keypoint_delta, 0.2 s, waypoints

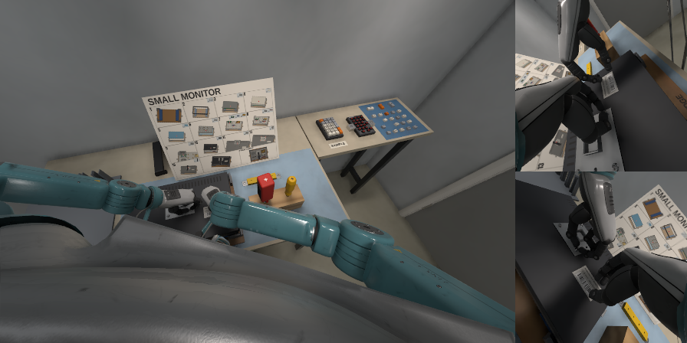R -138 580 217, 0 100 0, -57 0 82, 20, tips 15 29 124, 21 64 125, 4 64 125. L -232 598 218, 0 100 0, -86 0 -50, 0, tips 18 -36 107, 19 -54 108, 7 -45 64. Base. Head 16 58. Camera 663, 0 85 53, 100 0 0

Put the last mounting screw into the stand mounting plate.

R500499499497501504502500497t500500500i500500500m500500499 L500497500496501498504501502t501496497i500503498m500500500 B500500500
